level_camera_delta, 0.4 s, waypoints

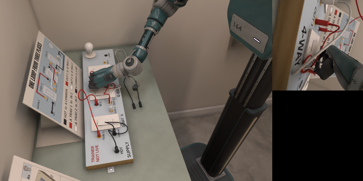R -198 729 754, -67 52 54, -63 -1 -77, 0, tips 17 36 106, 18 56 109, 7 44 64, -9 41 57, -21 41 52. Base. Camera 787, 1 72 69, 100 -1 0

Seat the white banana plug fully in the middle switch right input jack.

R506516502500500499501t503521487i505479485m500501499r499501499l500501499 B500500500
